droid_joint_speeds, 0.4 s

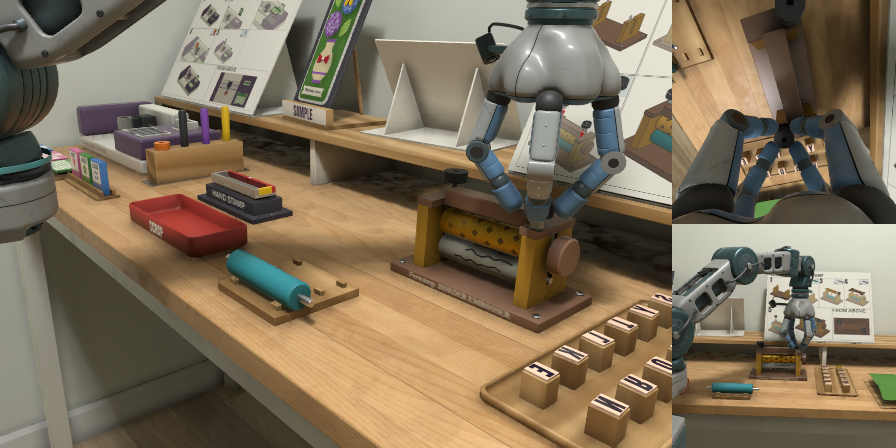R joints 12 29 49 47 -1 84 24, 607 -369 121, 0 0 -100, 44 -90 0, 27, tips 0 -24 155, 24 0 156, 0 23 156, -22 0 155. Torso joints 521. Base. Camera 87 -639 280, 65 69 -32, 73 -68 1

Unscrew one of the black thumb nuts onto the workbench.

[-0.13, 0.15, 0.08, -0.13, 0.06, 0.05, 1.99, 0.84, 0.000, 0.000, 0.000, 0.000, 0.000, 0.000, 0.000, -0.002, -0.002, 0.003, 0.000, -0.001, 0.001, 0.000, 0.000, 0.000]
